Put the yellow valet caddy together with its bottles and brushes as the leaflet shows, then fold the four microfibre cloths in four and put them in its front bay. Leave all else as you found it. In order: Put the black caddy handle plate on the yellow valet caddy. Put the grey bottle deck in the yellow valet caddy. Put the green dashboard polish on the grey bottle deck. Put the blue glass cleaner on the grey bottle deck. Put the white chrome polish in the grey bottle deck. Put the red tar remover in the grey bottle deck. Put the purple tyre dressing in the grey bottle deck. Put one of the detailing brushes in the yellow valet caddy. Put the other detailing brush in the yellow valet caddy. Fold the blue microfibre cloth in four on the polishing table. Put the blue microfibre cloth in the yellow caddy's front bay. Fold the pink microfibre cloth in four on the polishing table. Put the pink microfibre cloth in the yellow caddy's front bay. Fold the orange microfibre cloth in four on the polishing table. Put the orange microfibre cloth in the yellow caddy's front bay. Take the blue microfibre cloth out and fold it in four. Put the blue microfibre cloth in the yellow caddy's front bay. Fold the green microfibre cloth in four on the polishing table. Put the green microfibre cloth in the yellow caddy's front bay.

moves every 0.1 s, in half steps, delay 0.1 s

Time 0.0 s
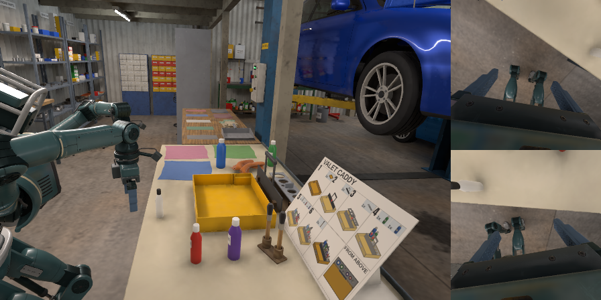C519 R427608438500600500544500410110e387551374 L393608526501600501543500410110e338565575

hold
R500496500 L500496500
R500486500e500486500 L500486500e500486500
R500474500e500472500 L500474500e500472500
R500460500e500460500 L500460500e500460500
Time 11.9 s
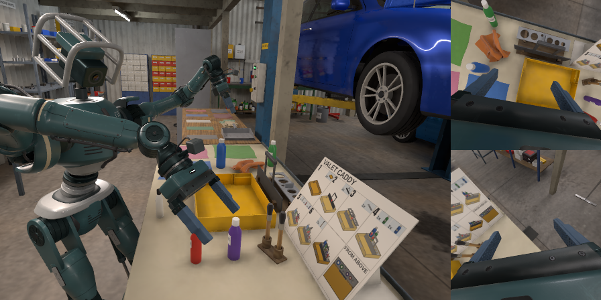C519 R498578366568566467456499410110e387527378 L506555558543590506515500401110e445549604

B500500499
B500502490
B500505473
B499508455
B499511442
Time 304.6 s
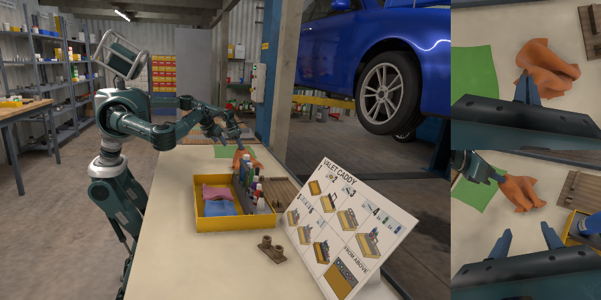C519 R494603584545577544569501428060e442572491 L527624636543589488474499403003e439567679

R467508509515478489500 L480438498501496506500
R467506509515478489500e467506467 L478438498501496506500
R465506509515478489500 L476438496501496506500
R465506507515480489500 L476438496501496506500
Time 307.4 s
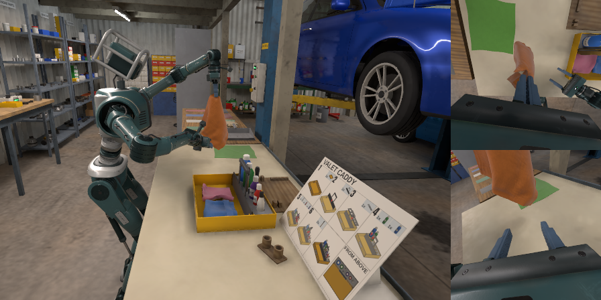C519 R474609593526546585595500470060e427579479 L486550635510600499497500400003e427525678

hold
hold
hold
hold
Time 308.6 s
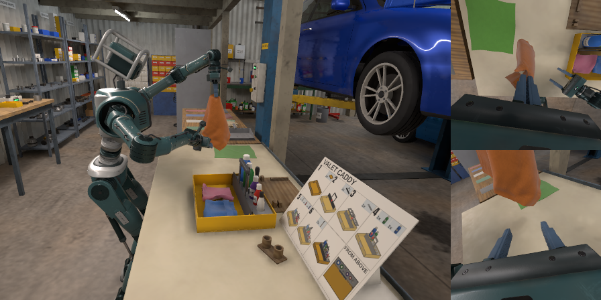C519 R474609593526546585595500470060e427579479 L486550635510600499497500400003e427526678

hold
hold
hold
hold
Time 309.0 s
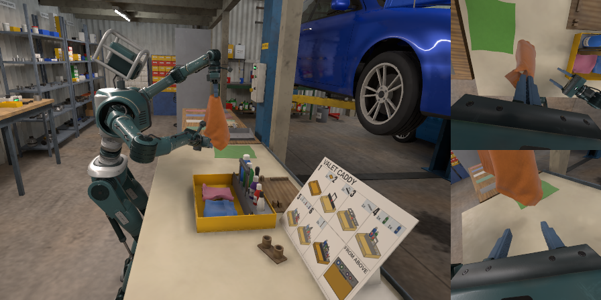C519 R474609593526546585595500470060e427579479 L486550635510600499497500400003e427526678

hold
hold
hold
hold
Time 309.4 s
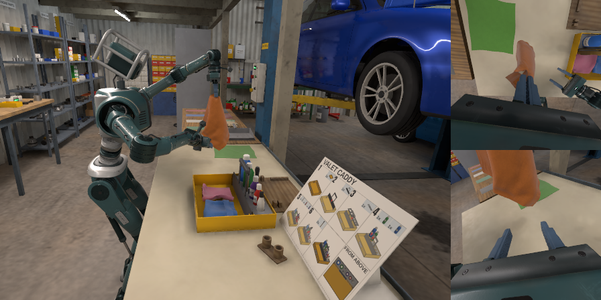C519 R474609593526546585595500470060e427579479 L486550635510600499497500400003e427526678

hold
hold
hold
hold
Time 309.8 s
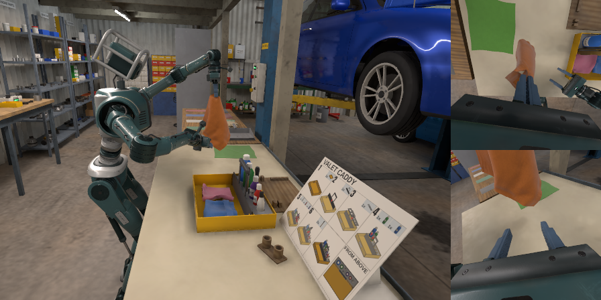C519 R474609593526546585595500470060e427579479 L486550635510600499497500400003e427526678

hold
hold
hold
hold
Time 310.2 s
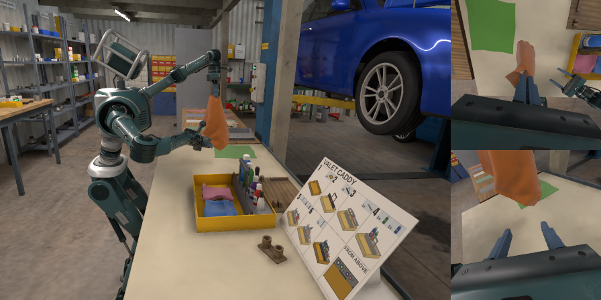C519 R474609593526546585595500470060e427579479 L486550635510600499497500400003e427526678

hold
hold
hold
hold
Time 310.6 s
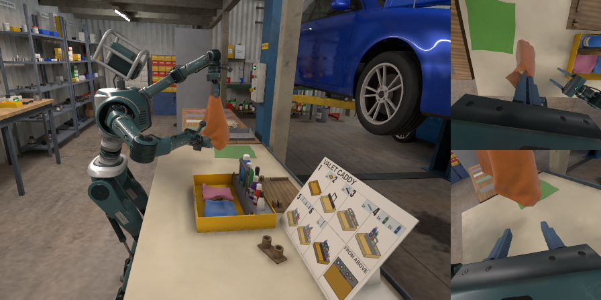C519 R474609593526546585595500470060e427579479 L486550635510600499497500400003e427526678

hold
hold
hold
hold
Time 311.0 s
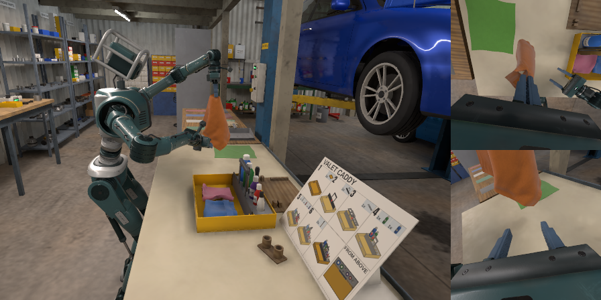C519 R474609593526546585595500470060e427579479 L486550635510600499497500400003e427526678

hold
hold
hold
hold
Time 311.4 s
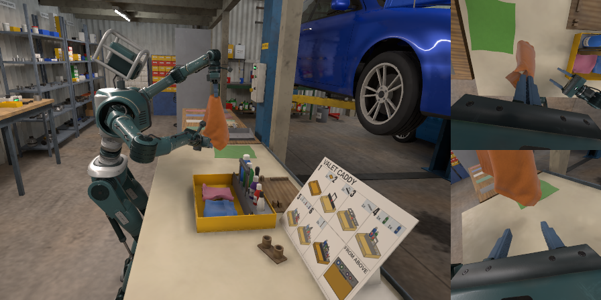C519 R474609593526546585595500470060e427579479 L486550635510600499497500400003e427526678

R496498502500504500500 L502502500500488500500
R494492505498506500500 L504504502500478500500
R493490507498508500500 L504504502500474500500
R493488507498508500500 L504504502500474500500e495490494
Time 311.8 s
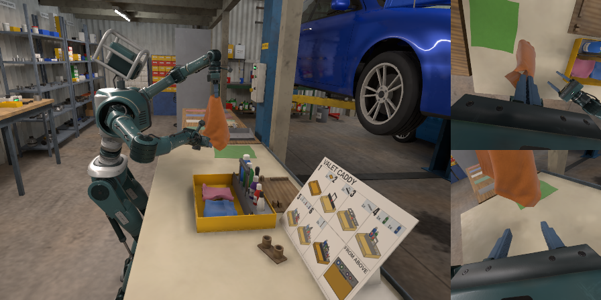C519 R474608594529546584595500467060e427579479 L487551635510600500506500400003e427526678

R493490507500508502500 L504504502500474500500
R493490507500506502500 L504502502500474500500e493486493
R493492507498508500500 L504504502500474500500
R495490507498508500500 L504504502500474500500
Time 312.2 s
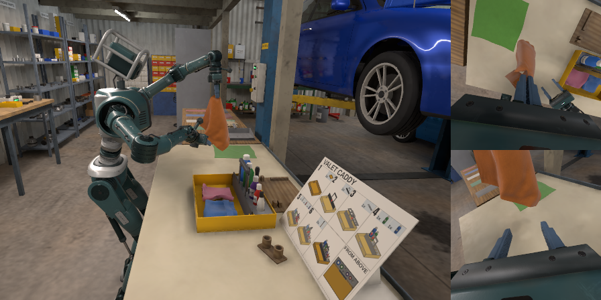C519 R472606595533547582593501462060e428579479 L488552635509600502525500403003e427524676

R495490507498508500500 L504504502500474500500
R493490507498506500500 L506502501500474500500
R492490505498508500500 L504502502500474500500
R492490505500508500500 L504504500502474500500
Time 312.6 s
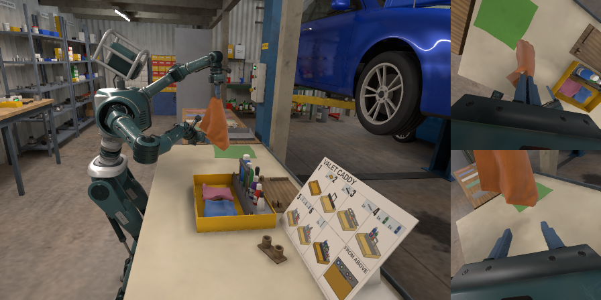C519 R471604596538548579590500457060e429580481 L489552636509600504543499410003e427523675

R493490507500508500500 L504504500502474500500
R495490507498506500500 L504504502500476500500
R495490507498506502500 L504504502500476500500
R495490507498508502500e513496511 L504504502500474500500
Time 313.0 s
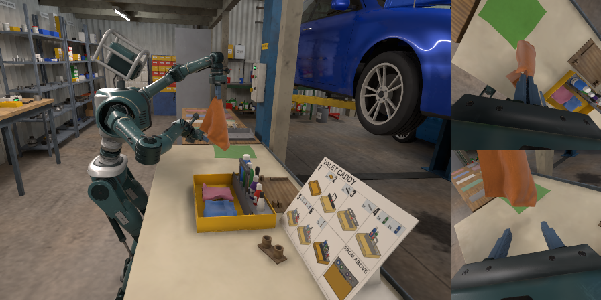C519 R469602598542549577588500452060e431581482 L490553636508600506559500419003e427523673

R493490507498508500500 L504504502500474500500
R493490507498508500500 L504504502500474500500
R495492507500508500500 L504504502500474500500
R499494508500508500500 L504504500500474500500
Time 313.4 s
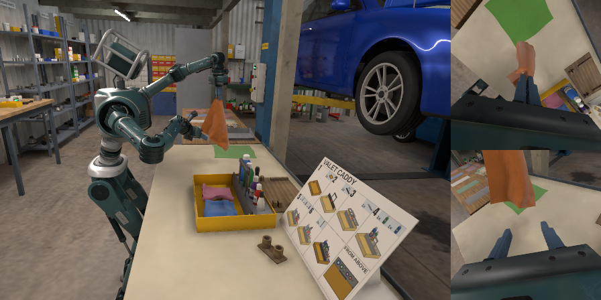C519 R468600599546550573585500447060e433581484 L491554636507600507573500432003e428523672

R501498510498508502500 L504504502500474500500
R501498510498508502500 L504504502500474500500
R499498510498506500500 L504504502500474500500
R499498510498506500500 L504504502500474500500
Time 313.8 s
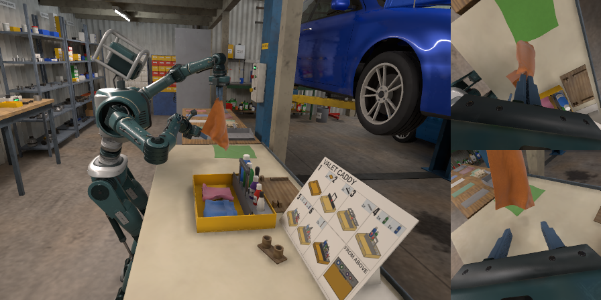C519 R468599601550551570582500442060e436583488 L491555636505600508585500447003e428523671

R501498510498508502500 L504502502500474500500
R501498510498508502500 L504504502500474500500
R499498510498508500500 L504504500502474500500
R499498510498508500500 L504504500500474500500
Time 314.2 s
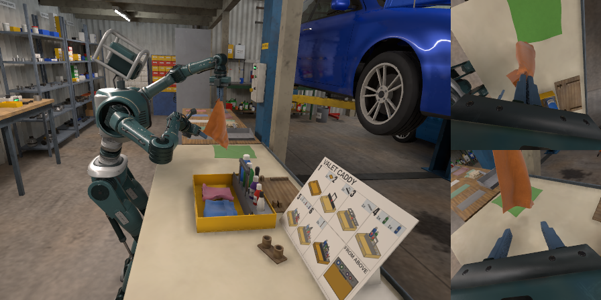C519 R468599603553552567579500438060e440584492 L492556637504600509593500464003e429524669

R499500510498508502500 L504504500500474500500
R501498510498506502500 L504504502500476500500
R501498510498506500500 L504504502500476500500
R501498510498508500500 L504504502500474500500
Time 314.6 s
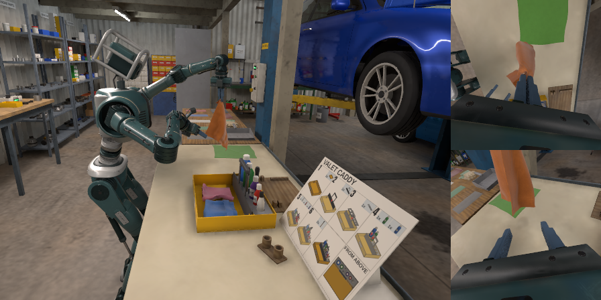C519 R468598605556554564575500434060e443585496 L493556637502600510598500481003e430524667

R499498510498508502500 L504504502500474500500
R499498508498508502500 L504502500500476500500
L502502500500484500500
R500500502
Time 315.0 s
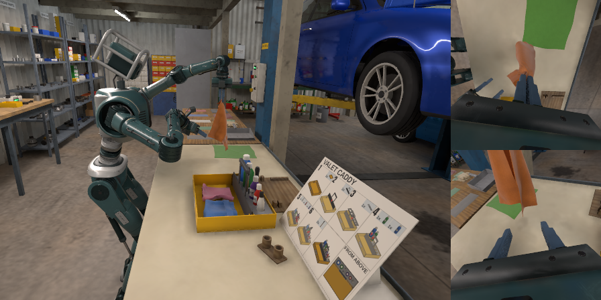C519 R468598607558555560571500430060e447586501 L494557637500600510600500499003e430525665

L500500500
hold
hold
hold
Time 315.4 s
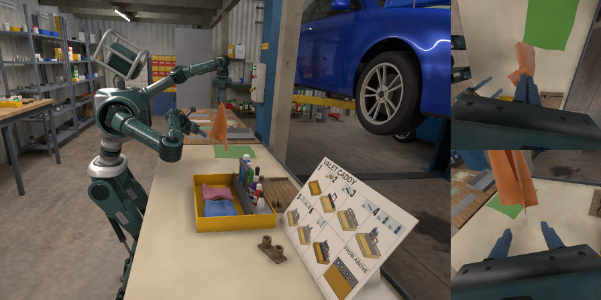C519 R468598607559555560571500430060e447586502 L494557637500600510600500500003e431525665

hold
hold
hold
hold
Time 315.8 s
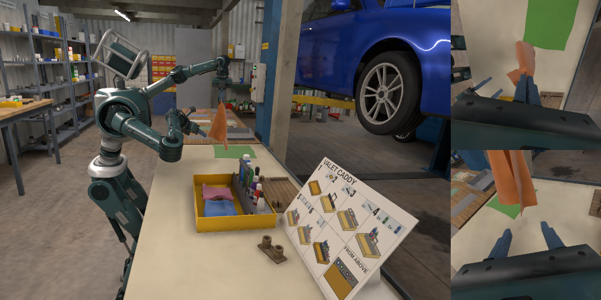C519 R468598607559555560571500430060e447586502 L494557637500600510600500500003e431525665

hold
hold
hold
hold
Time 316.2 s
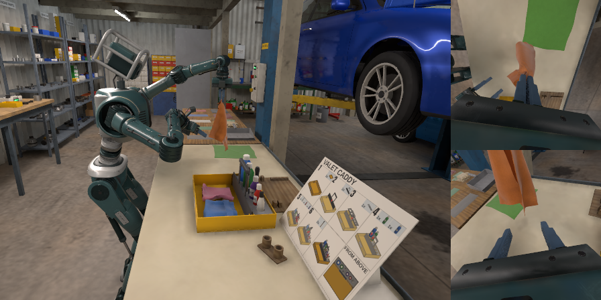C519 R468598607558555560571500430060e447586502 L494557637500600510600500500003e431525665

hold
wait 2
R509502511500500500484
R518502522
R525504526
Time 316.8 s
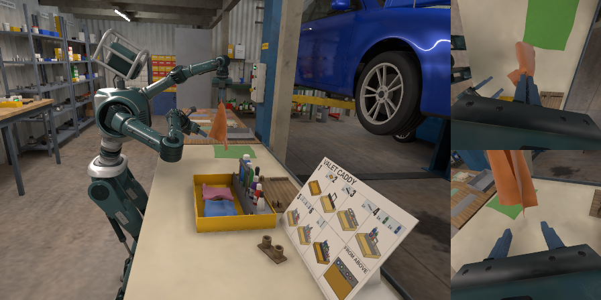C519 R469598608558555560571500430056e447586503 L494557637500600510600500500003e431525665

R525504526
R525504526
R525502526
R522506524
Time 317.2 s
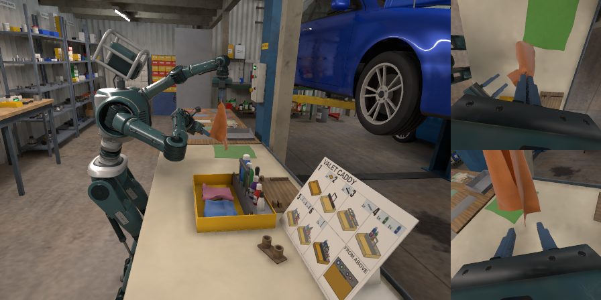C519 R475599614558555560571500430044e450587508 L494557637500600510600500500003e431525665

R522512522
R520518522
R520520522e506504518
R520520522
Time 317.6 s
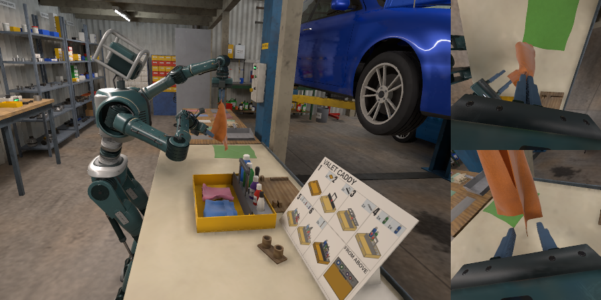C519 R479602618558555560571500430044e451588512 L494557637500600510600500500003e431525665

R520516518500500498500
R511512511
hold
hold
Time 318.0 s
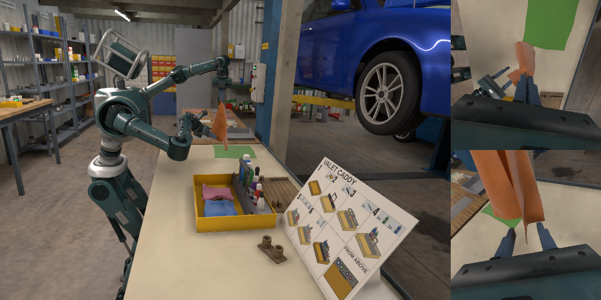C519 R482605622559555560571500430044e452589515 L494557637500600510600500500003e431525665

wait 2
R500500500500500500460
R500500500500500500460
R500500500500500500461
hold
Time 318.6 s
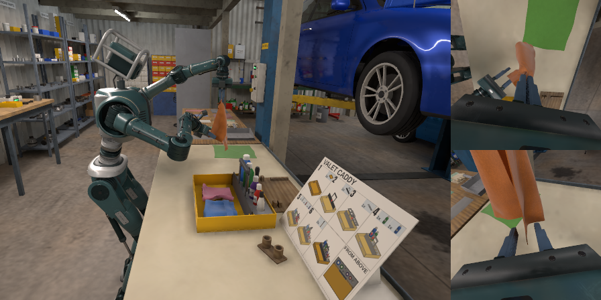C519 R482605622559555560571500430030e452589515 L494557637500600510600500500003e431525665

hold
hold
hold
hold
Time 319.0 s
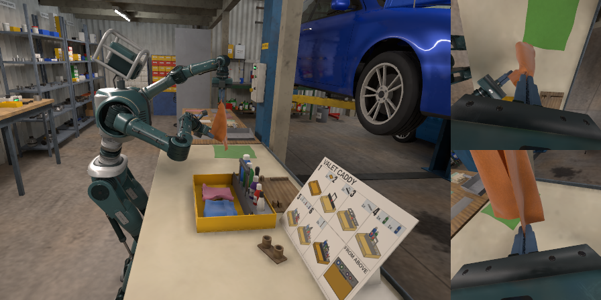C519 R482605622559555560571500430002e452589515 L494557637500600510600500500003e431525665

hold
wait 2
R509492493492494501500 L504500502500510500500
R519484484486490501500 L510502503502520500500
R522482478484488502500 L512504503502524500500
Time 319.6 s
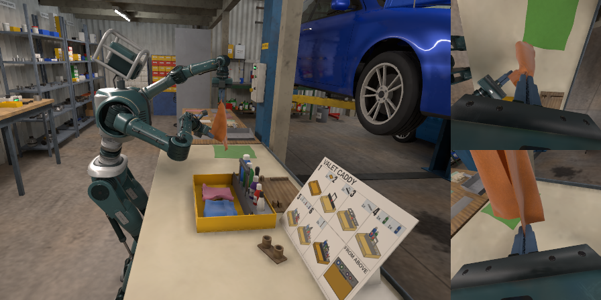C519 R483604621558556559572498431002e453588515 L494557637501600510600500498003e431525665

R520486476482486502500 L512504501500524500500
R522486476482486502500 L512504503500524500500
R522486476482488502500 L512504503500524500500
R522486474482488502500 L512504501500524498500
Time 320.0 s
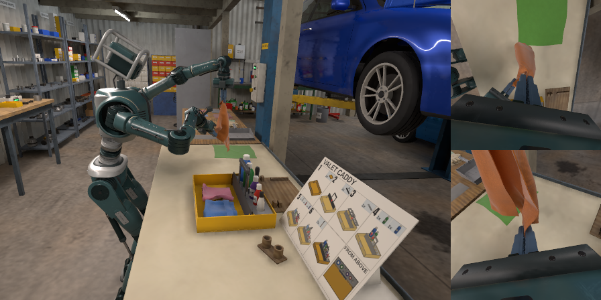C519 R487601617551564557579491439002e453580512 L497558638502599510598500480003e432526663

R522484474482488502500 L512504501500524498500
R522484474482488502500 L510506503502524500500
R524482474482488500500 L510506503502524500500
R526482473482486500500 L512506503502524500500
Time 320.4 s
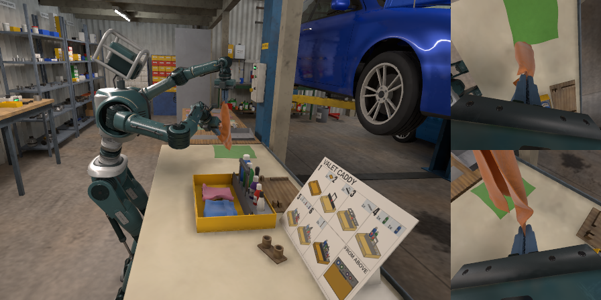C519 R492598611546572553584485448002e454574510 L499559638505599510593499463003e432527663

R524480474482486502500 L512506503500524498500
R524480474482488502500 L512508503500524498500
R526478475482488502500 L512508503500524500500
R526480477482488502500 L512508503500524500500
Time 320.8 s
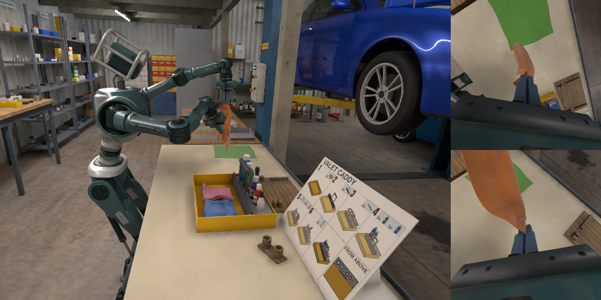C519 R497594605540578547588479458002e454569510 L502560639507599510585499448003e433529663

R526478477482488500500 L510508501502524500500
R524478480482488500500 L510508503502524498500
R524478480482488502500e503470512 L512510503500524498500
R526478479482488502500 L512512503500524500500e500506500
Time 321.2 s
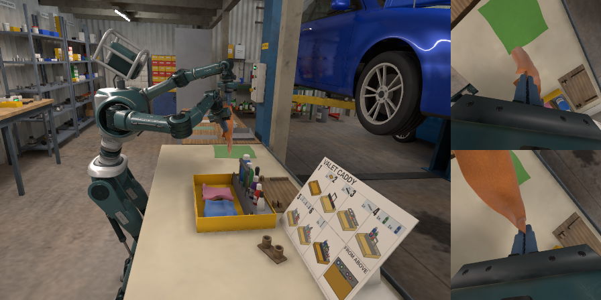C519 R502589601536584540592475469002e455564512 L504562639509599509575499434003e434530663

R528478481482488502500 L512514501500524500500e502502498
R527476483482488500500 L512512501502524500500
R525480484482488500500 L510514503500524500500
R525478486482486500500 L510514503500524498500
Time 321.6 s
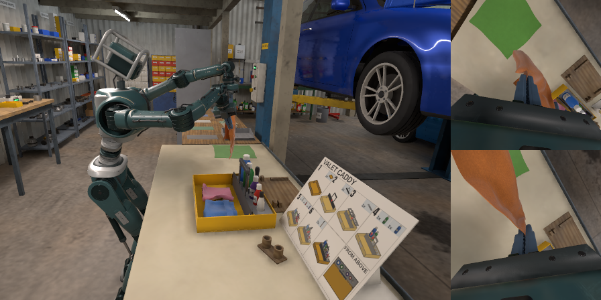C519 R508585597532589532594473481002e456558516 L507565639511599508562499422003e434531662

R525480488482486502500 L513514505500524498500
R525480490482488502500 L512514503502524500500
R525482490482488500500 L512514501502524500500
R525482490482488500500 L512516501500524498500
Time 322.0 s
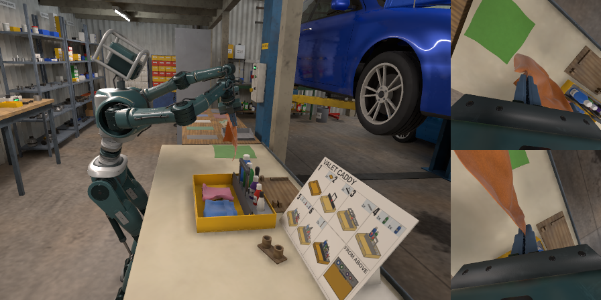C519 R513581594528593523596473494002e458553523 L509568640512599506547500412003e435533663

R525484492482488500500 L512516503500524498500
R524484494482488502500 L510516503500524500500
R524486496482488502500 L510516501500524500500
R524486496482488500500 L512516503502524500500
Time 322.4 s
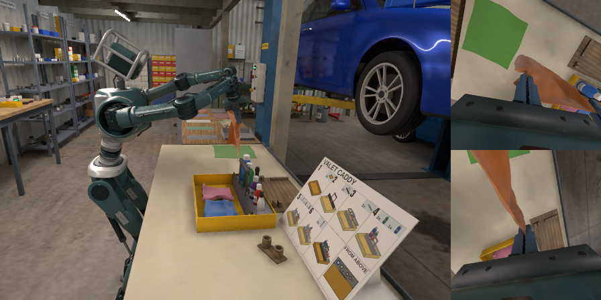C519 R518577592525596513596474506002e458549531 L512571640514599504531500405003e436535663

R520488496484488500500 L512516503502522498500
R512492497490492499500 L506510501500514500500
R504496500
L500500500500500500500
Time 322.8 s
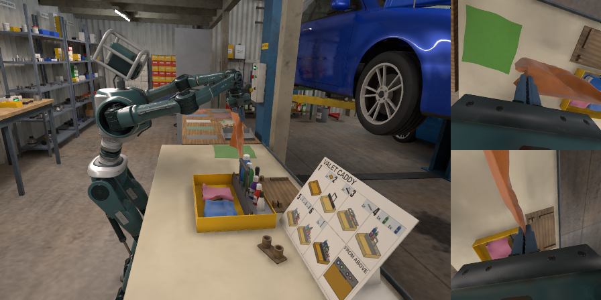C519 R522575592524597504596475516002e458546539 L514574641514599503517500401003e437537663

hold
hold
hold
hold
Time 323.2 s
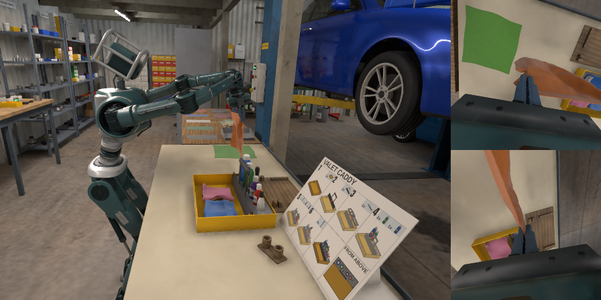C519 R522575592525597504595475516002e458546539 L514574641514599503517500401003e437537663

hold
hold
hold
hold
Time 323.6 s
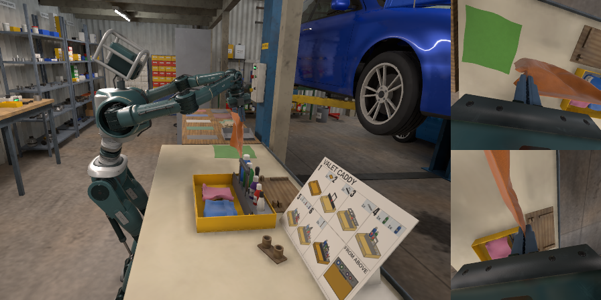C519 R522575592525597504595475516002e458546539 L514574641514599503517500401003e437537663

hold
hold
hold
hold
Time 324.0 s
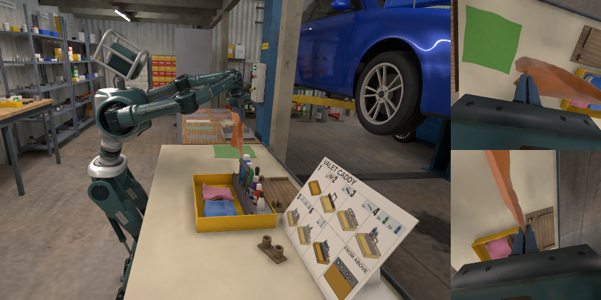C519 R522575592525597504595475516002e458546539 L514574641514599503517500401003e437537663

hold
hold
hold
hold
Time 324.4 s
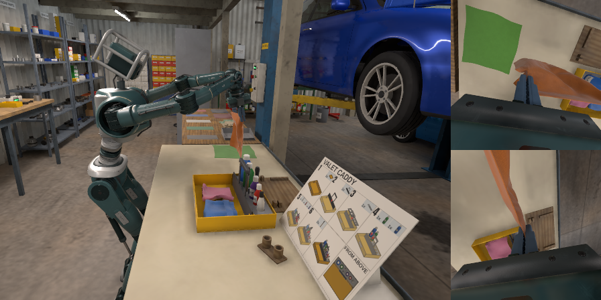C519 R522575592525597504595475516002e458546539 L514574641514599503517500401003e437537663

hold
hold
hold
hold
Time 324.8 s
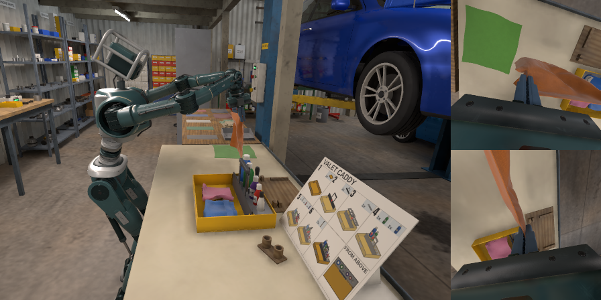C519 R522575592525597504595475516002e458546539 L514574641514599503517500401003e437537663

hold
hold
hold
hold
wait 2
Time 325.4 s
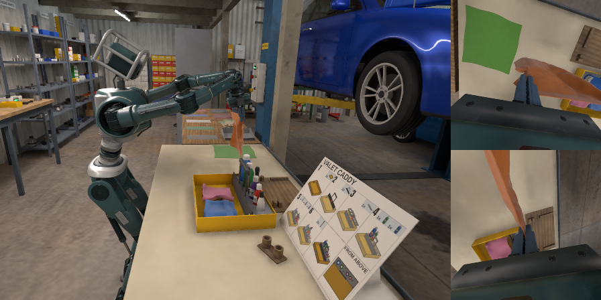C519 R522575592525597504595475516002e458546539 L514574641514599503517500401003e437537663

hold
hold
R501516494 L501516494
R503532490500500502500 L501530488
R503540486 L503540486
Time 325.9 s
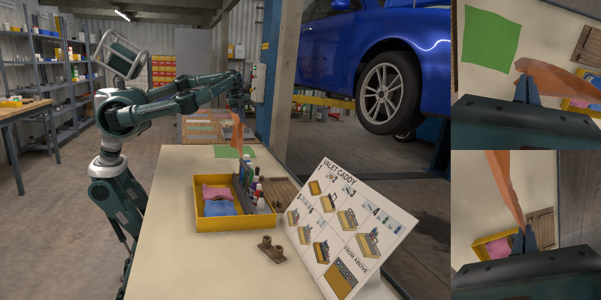C519 R522577591525597504595475516002e458546538 L514576640514599503517500401003e437538663

R501540486 L501538486
R485544485 L485542485
R468548483 L468548483
R458544484e495520444 L460544486500500498500
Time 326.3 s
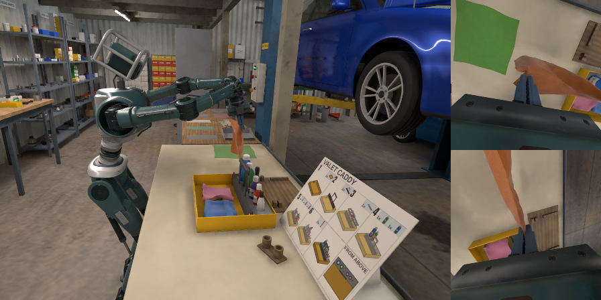C519 R520586588524597504596475516002e459551533 L512585637515599503517501401003e437540666

R456538486500500500500 L456536486
R457534490500500498500 L455532490500500498500
R457532492 L455532490500500498500
R461532492502500498500 L461532492500500498500
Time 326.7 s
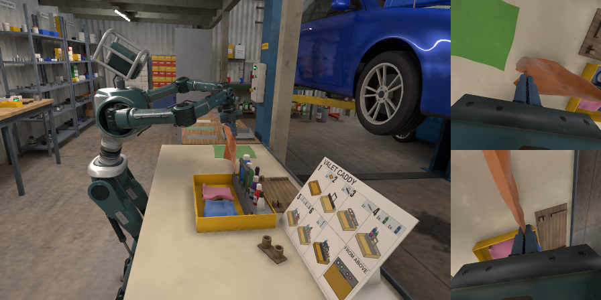C519 R511594585526597504595474516002e458555522 L503593634516599503517500401003e435540677

R465530493502500496500 L465530493500500498500
R469530493502500496500 L467530495500500496500
R469530495500500496500 L467530495
R469528495500500496500 L467530495500500498500
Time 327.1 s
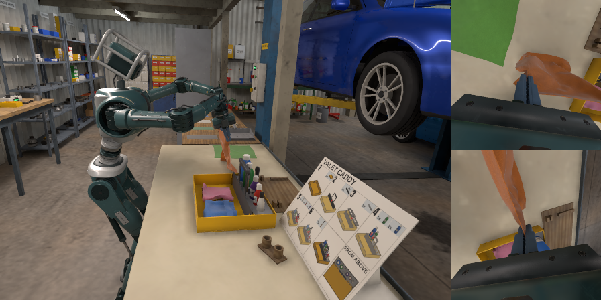C519 R504600584528596505594471516002e456559515 L496599633519598503517500401003e433541684

R467528495500498496500 L467530493502500498500
R467530493502498496500 L467530493e491496513
R467530493502500496500 L467530495502500496500
R469530495502500496500 L469530495
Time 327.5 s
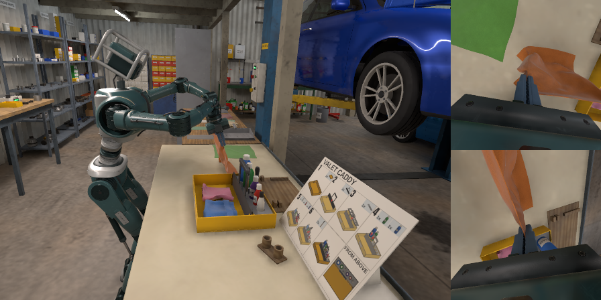C519 R497606583532595506593468516002e454562510 L489605632521598504517500401003e431541687

R467532495499500494500 L467534495500500496500
R469534495501500492500e492510479 L467534495499500494500
R469534493501500492500 L467534495501500494500
R469532495501500492500 L467534495501500494500
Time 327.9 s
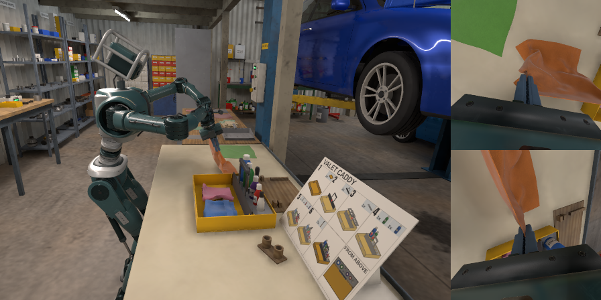C519 R491613582536593507592463515002e452565506 L482612631525597504517500401003e430542690

R467534495501500494500 L467536493501500494500
R467532495501500494500 L467534495501500494500
R467532493501500492500 L467534495501500494500
R467536493501500492500 L467536495501500494500
